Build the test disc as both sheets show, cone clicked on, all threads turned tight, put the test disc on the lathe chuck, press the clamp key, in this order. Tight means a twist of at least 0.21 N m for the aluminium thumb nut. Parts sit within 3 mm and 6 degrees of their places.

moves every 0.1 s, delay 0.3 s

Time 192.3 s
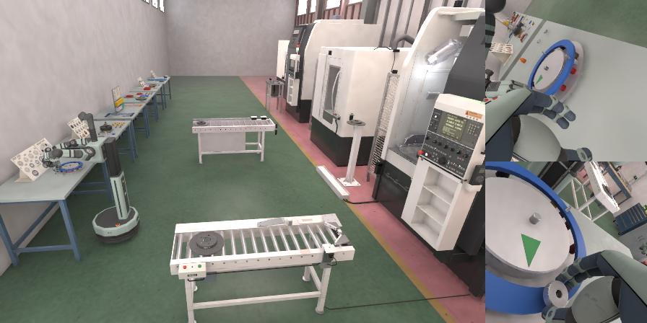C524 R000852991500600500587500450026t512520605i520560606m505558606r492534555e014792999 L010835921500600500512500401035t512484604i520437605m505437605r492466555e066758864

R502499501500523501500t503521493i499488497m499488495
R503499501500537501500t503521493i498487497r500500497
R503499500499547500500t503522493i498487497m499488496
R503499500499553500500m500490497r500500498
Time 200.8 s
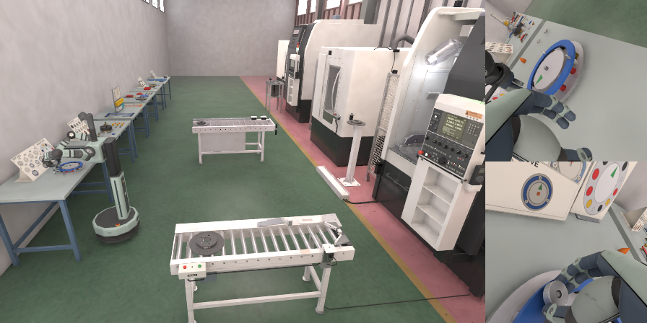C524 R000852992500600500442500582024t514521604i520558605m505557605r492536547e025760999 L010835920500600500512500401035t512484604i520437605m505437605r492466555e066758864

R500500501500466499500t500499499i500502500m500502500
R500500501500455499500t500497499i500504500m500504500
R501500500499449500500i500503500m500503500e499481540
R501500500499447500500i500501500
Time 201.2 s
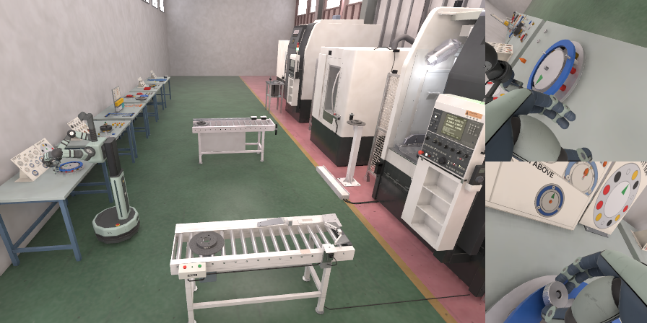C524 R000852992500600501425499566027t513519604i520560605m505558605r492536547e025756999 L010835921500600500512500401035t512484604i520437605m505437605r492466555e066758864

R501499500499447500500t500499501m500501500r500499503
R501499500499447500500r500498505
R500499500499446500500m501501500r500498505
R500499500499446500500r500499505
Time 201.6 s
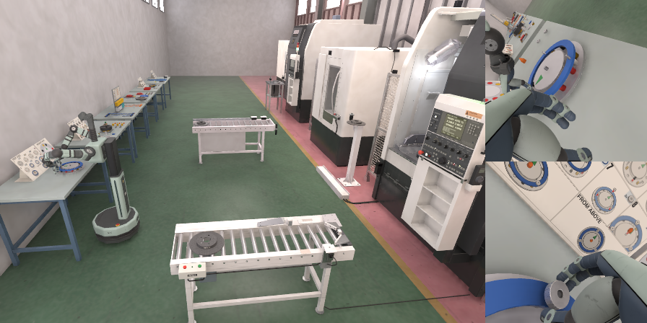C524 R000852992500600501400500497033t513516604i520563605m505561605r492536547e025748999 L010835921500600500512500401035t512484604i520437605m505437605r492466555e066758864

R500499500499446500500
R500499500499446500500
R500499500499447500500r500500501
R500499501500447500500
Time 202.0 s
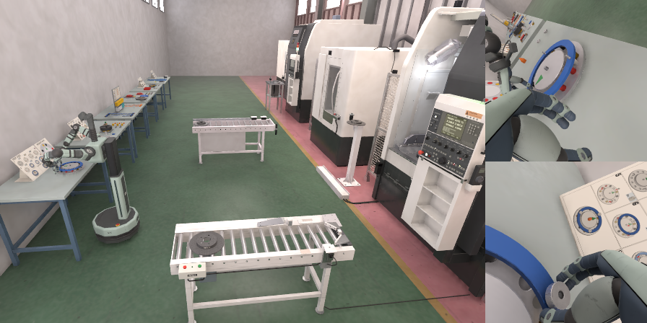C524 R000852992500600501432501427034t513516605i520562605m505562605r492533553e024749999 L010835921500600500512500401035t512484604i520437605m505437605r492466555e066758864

R501499501500447499500
R501499501500448499500
R501499501500449500500
R501500502500450500500e493560478
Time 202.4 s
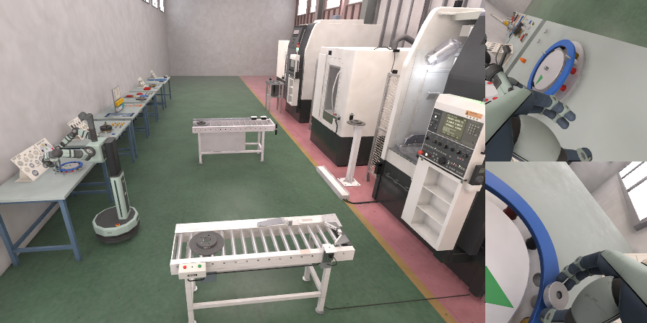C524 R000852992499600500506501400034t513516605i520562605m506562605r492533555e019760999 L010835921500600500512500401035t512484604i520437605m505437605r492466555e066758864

R502500502500457499500
R502499502500467499500
R503498501501481500500
hold
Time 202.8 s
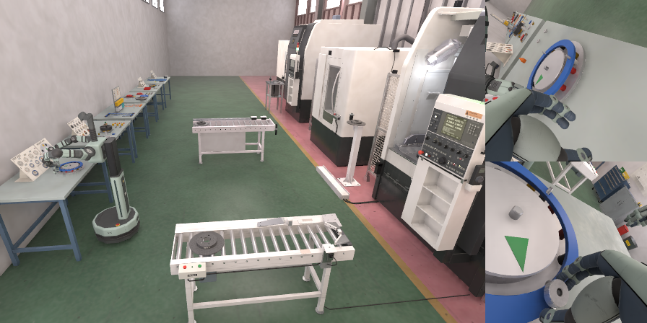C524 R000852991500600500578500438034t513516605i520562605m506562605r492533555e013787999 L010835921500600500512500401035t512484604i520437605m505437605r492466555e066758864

hold
hold
R503499501500501500500t500502500i500499500m500499500
R504499501499502500500t500505500i500495500m500496500
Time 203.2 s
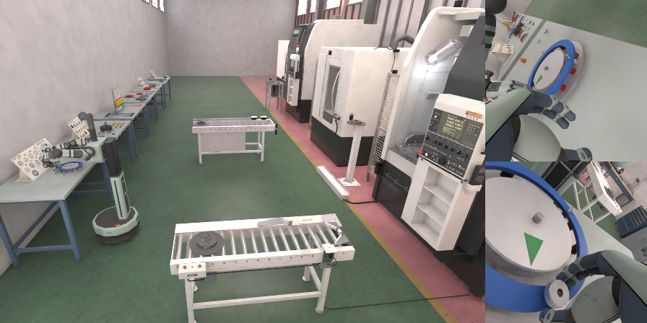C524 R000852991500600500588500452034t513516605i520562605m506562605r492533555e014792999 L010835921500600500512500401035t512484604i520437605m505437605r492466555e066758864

R504499501499502500500t500505500m500492500
R503499501500502500500t500505500i500495500m500496500
Rt500505500i500501500m500501500
R502499502500503500500t500505499i499497499m500498499
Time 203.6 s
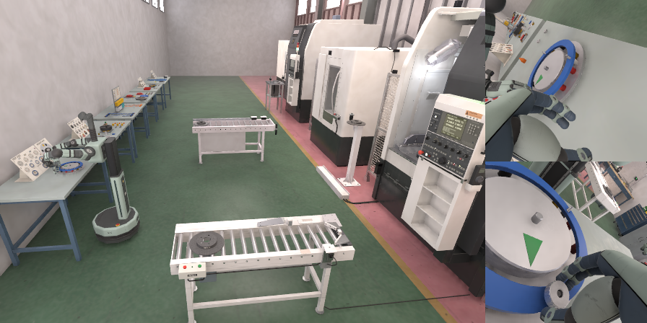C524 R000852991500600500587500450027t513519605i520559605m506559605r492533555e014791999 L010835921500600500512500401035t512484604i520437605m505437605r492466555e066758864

R502500502500512500500t501513496i499493498m499493497r500501498
R502500501500524501500t502520493i498488497m499488496r500500497
R502499501500538501500t502521493i498488497
R503499500500549500500i498487497r500500498
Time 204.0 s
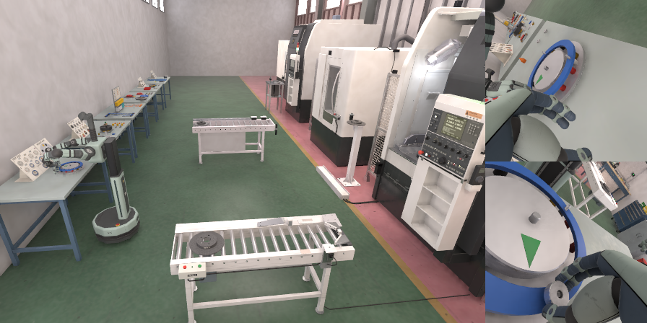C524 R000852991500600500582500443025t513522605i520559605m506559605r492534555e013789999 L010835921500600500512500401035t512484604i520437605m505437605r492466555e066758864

R503499500499555500500r500500498e511443515
R502499500499558500500t503522493i499489497r500500498
R502499500500559500500r500500498
R502499500500559500500
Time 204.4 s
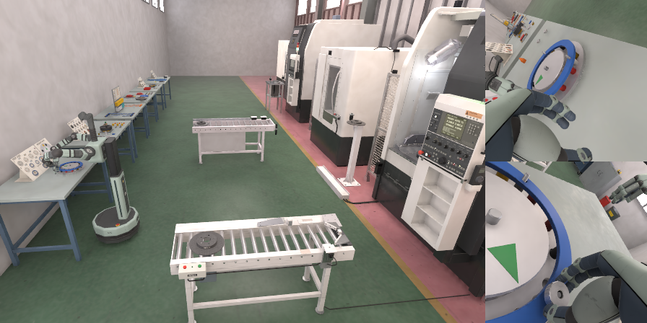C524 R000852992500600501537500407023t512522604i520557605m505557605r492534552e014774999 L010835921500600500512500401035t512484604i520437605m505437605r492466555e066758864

R502500500500558501500r500501498
R502500499501558501500
R502500499501558500500
R502500500500557500500
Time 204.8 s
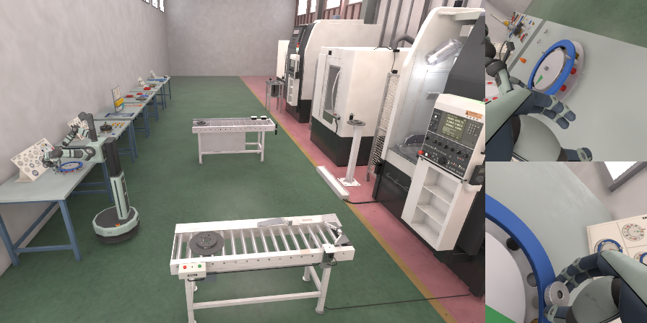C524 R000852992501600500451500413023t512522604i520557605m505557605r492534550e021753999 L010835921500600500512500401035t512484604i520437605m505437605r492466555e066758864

R502500500500556500500r500501499
R502500500501556500500
R501500500501557500500
R501500501501558500500
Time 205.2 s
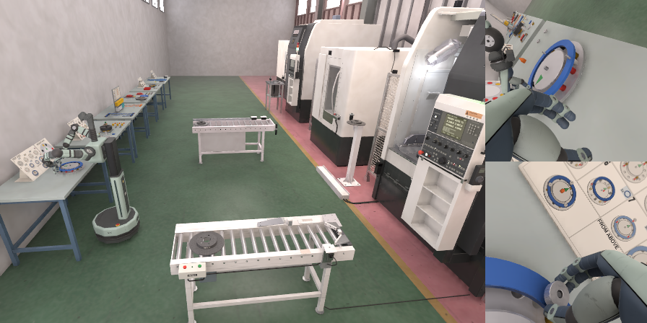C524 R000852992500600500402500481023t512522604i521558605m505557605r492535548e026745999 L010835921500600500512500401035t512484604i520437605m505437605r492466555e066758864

R502500501500553501500
R502500501500543501500e494531478
R502500501500526500500
R502500501500510500500
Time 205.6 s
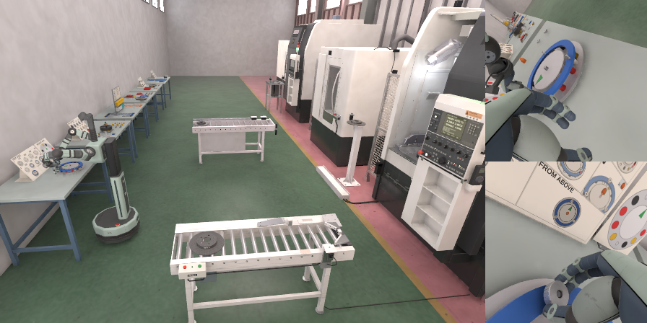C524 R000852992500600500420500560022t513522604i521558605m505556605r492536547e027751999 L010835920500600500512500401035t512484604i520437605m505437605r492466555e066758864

R502500501500502500500
hold
Rt503520493m500492497r500501499
R501500502500499500500t501509498i499495499m500496499
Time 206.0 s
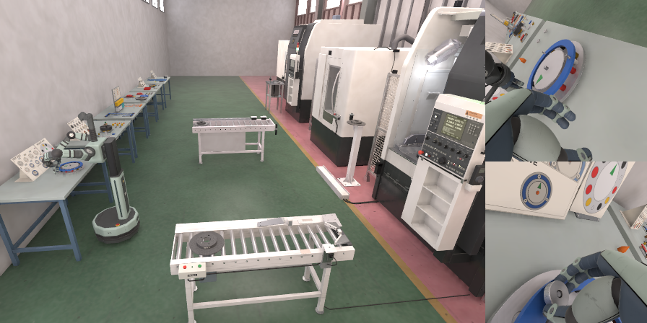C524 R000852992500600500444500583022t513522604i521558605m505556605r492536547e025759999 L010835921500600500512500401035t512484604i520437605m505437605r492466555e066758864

R501500502500498500500t500499500i500501500m500500501r500499500
R501500502500497500500m500501500r500499501
Ri500501500
R501500501500492500500t499500500i500501500m500501500
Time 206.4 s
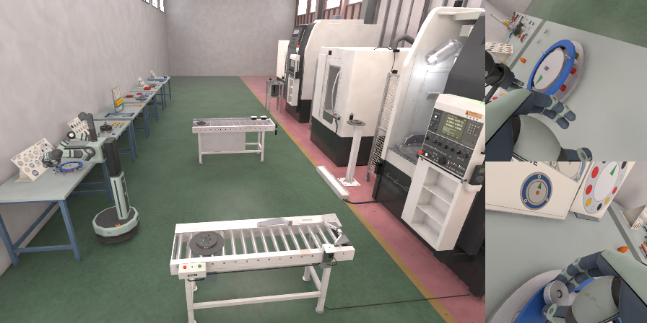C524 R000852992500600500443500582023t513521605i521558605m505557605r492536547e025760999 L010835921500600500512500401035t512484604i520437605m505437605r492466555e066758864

R501499501500483500500t500499500i500502500m500502500
R500499501500470500500t500496500i500504500m500505500
R500499501500458500500m500504500
R501499501499451500500i500501500m500502500
